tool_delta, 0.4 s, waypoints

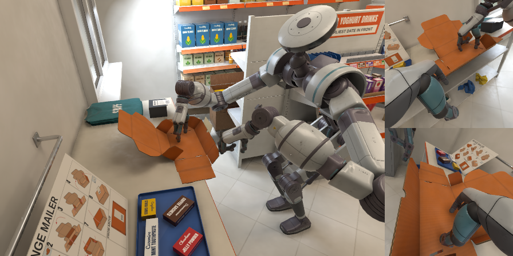R -79 686 1068, -1 100 0, -36 0 -93, 46, tips 21 13 153, 21 103 154, 9 54 91. L 158 655 874, 4 96 26, 100 -4 0, 49, tips 21 -9 153, 22 -102 155, 9 -54 93. Base. Camera 1509, -2 52 86, 100 3 0

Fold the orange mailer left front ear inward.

R500500522501501500499t501501500i501499501m500500499 L490456490506505491504t500500500i499492500m500500501 B500500500
